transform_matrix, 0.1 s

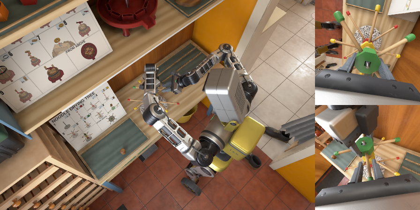R 461 -30 288, 64 41 -65, 54 -84 -1, 26. L 525 12 273, 0 -1 -100, 98 -21 0, 60. Base. Camera 41 527 1471, 29 -33 -90, -78 -62 -2
right matrix: 0.549 0.540 0.638 0.461 0.347 -0.842 0.414 -0.030 0.761 -0.006 -0.649 0.288; gripper: 0.026
left matrix: 0.206 0.979 0.001 0.525 0.979 -0.206 -0.006 0.012 -0.006 0.002 -1.000 0.273; gripper: 0.060
base: 0.000 0.000 0.000

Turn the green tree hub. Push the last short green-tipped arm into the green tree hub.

right matrix: 0.581 0.544 0.606 0.446 0.374 -0.839 0.394 -0.055 0.723 -0.002 -0.691 0.309
left matrix: 0.206 0.979 0.002 0.525 0.979 -0.206 -0.005 0.012 -0.005 0.003 -1.000 0.273; gripper: 0.080
